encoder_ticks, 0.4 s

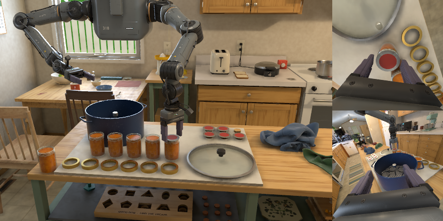R joints 8 85 -83 132 21 22 -151, 238 -154 273, 41 89 -21, 91 -42 0, 84. L joints 74 35 -105 56 -63 3 -19, 566 356 121, -1 0 -100, 75 -66 0, 75. Torso joints 711. Base. Camera 1730 491 665, -93 -13 -34, -14 99 0
2141,3011,1106,3554,2286,2298,334,84,2891,2449,855,2682,1328,2077,1834,75,711,0,0,2048

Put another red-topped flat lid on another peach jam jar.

2141,3010,1106,3554,2286,2297,334,84,2919,2507,868,2761,1300,2061,1846,80,711,0,0,2048
